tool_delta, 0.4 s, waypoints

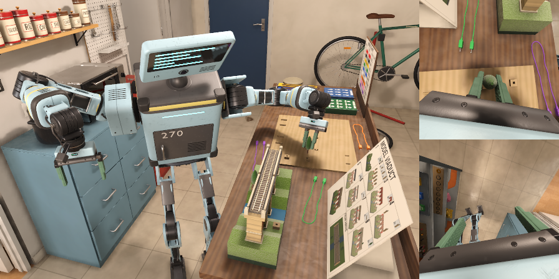R -435 573 814, 0 100 0, -98 0 -22, 110. L 401 691 1165, -26 87 -41, -84 1 54, 25. Base. Camera 788, -2 48 88, 100 5 0

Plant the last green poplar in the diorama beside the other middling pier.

R500500500 L647482550473501547476 B500500500
